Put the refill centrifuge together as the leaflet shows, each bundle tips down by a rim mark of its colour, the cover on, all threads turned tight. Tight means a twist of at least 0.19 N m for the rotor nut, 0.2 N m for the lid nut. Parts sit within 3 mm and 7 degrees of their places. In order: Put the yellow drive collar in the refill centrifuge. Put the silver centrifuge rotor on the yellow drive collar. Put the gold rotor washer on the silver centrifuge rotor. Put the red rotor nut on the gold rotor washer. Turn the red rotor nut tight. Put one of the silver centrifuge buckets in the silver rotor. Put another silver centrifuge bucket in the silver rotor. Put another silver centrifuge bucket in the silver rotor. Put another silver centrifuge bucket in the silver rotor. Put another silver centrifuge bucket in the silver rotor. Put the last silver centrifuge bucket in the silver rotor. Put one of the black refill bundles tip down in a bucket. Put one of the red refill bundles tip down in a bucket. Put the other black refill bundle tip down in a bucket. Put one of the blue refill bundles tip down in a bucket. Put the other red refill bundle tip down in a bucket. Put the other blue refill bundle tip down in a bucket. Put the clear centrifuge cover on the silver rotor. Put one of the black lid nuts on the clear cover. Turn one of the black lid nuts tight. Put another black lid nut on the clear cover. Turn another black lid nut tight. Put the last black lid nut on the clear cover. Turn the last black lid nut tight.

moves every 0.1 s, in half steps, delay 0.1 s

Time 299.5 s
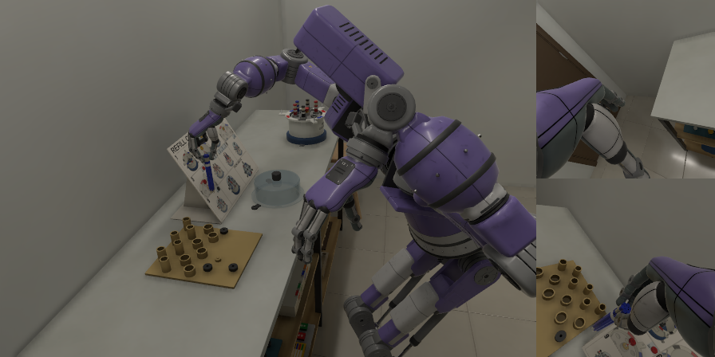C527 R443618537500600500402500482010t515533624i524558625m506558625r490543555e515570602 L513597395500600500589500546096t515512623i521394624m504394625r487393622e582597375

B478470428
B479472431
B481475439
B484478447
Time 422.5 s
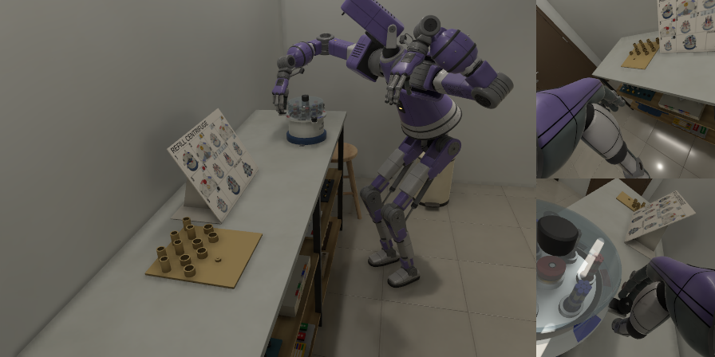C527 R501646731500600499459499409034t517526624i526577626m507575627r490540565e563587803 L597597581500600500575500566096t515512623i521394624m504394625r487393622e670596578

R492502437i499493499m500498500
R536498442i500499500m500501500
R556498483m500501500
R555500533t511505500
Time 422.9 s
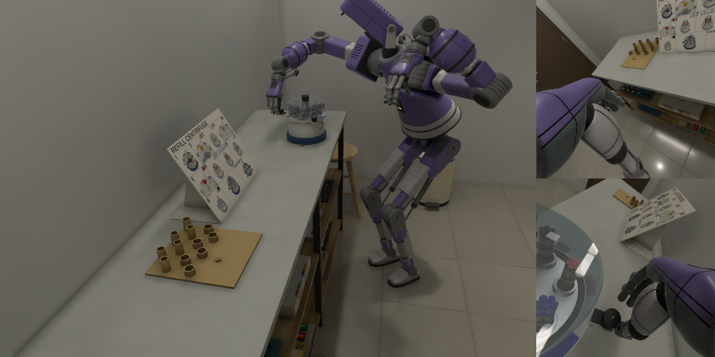C527 R497647724500600501458500409031t505521624i524567625m506568625r490540565e557583797 L596597581500600500575500566096t515512623i521394624m504394625r487393622e670596578

R521498558t515509500
R463500559t504504499
R436504526t500501500m500491498
R450506474t498499500i497490498m500492498
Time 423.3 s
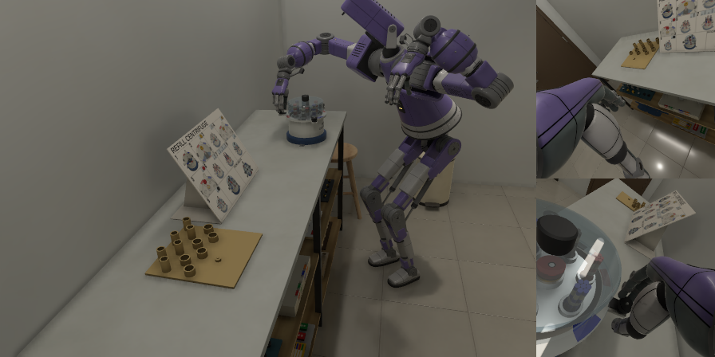C527 R501646731500600499459499409034t517526624i526577627m506574627r490540565e563586803 L597597581500600500575500566096t515512623i521394624m504394625r487393622e670596578

R492502437i498493499m500498500
R534498441i500499500m500501500
R554500481
R555500533t510505500m500501500
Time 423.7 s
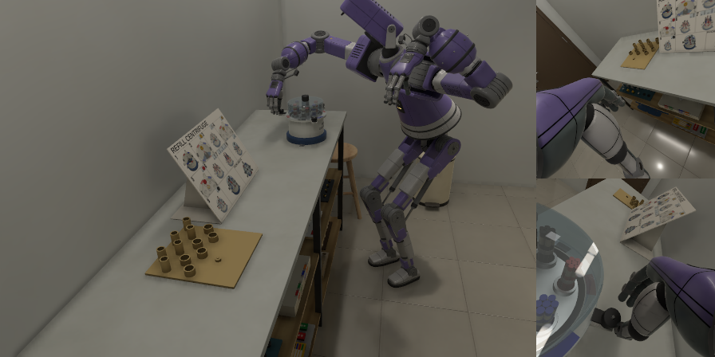C527 R497647724500600501458500409032t506521624i523567625m506567625r490540565e557582797 L596597581500600500575500566096t515512623i521394624m504394625r487393622e670596578

R524498558t514510500
R463500556t504504500
R435504525t500501500m499491498
R450506474m499491498
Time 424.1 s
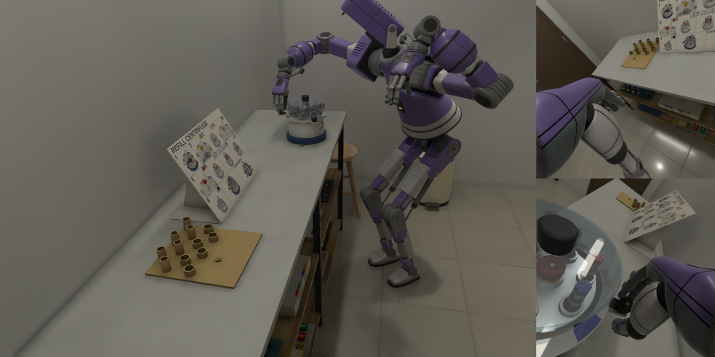C527 R501646731500600499459499409035t517526624i527577627m507575627r490540565e563586803 L597597581500600500575500566096t515512623i521394624m504394625r487393622e670596578

R491502438i498492499m500498500
R534498444t499499500i499498499
R554498481i499500500m500501500
R557500531t510504500i500501500m500501500
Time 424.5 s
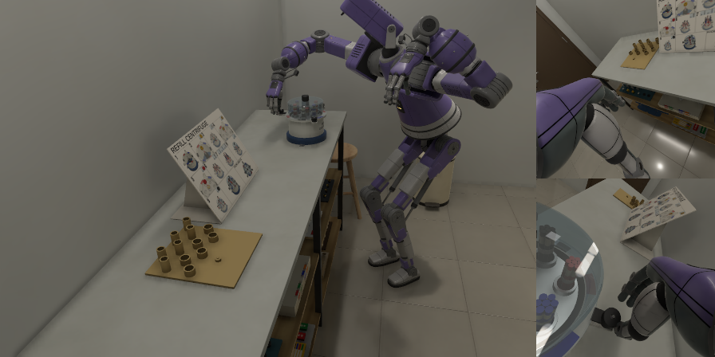C527 R497647724500600501458500409031t506521624i523567625m506567625r490540565e557581797 L596597581500600500575500566096t515512623i521394624m504394625r487393622e670596578

R528500557t515506501
R464498558t506504500
R435504528t501501500m499492498
R443504477i497493499m499489497
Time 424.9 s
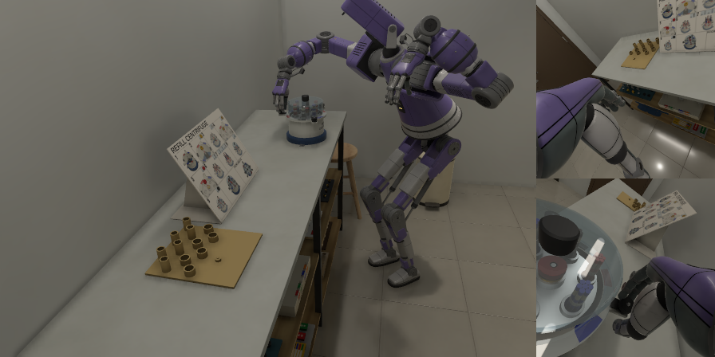C527 R502647731500600499459500409035t515526624i527575626m507577627r490540565e563585803 L598597581500600500575500566096t515512623i521394624m504394625r487393622e670596578

R487504449500494500500t499499500i498492499m500497499
R530498473501478502500i500499500m501500500
R542498504501468502500m500501501
R525500508500464500500
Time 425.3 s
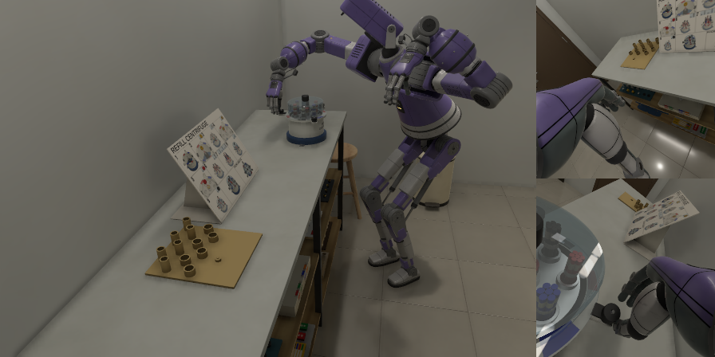C527 R497647726500600501465500406027t513525624i523567625m506567625r490540565e557582797 L596597581500600500575500566096t515512623i521394624m504394625r487393622e670596578

R505502503499462498500t502501500
R499502498499462498500
R499500498500464500500
R500500500500462500500
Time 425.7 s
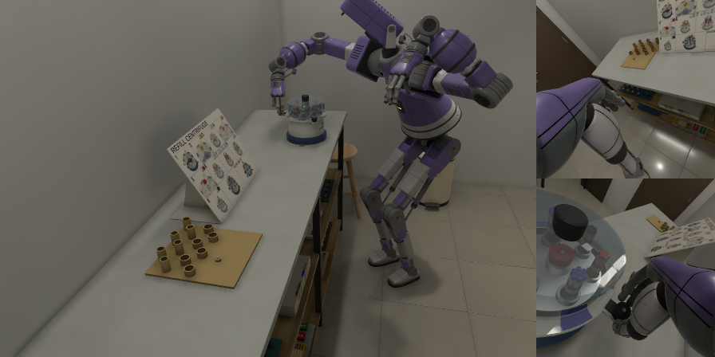C527 R500648727500600500493500400028t515525624i524568625m506568626r490540565e555585796 L597597581500600500575500566096t515512623i521394624m504394625r487393622e670596578

R500500500500470500500
R499502498500486500500
hold
hold
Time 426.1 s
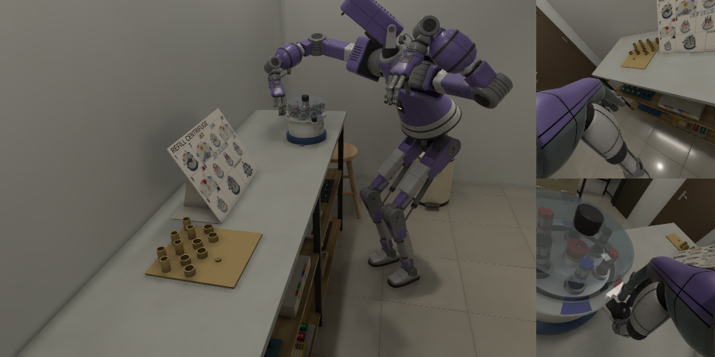C527 R500648727500600500514500401028t515525624i524568625m506568626r490540565e552585793 L597597581500600500575500566096t515512623i521394624m504394625r487393622e670596578

R501500502t500501500i500498500m500497500
R503500503t500504500i500495500m500495500
Rm500495500
Rt500504500i500495500m500494500
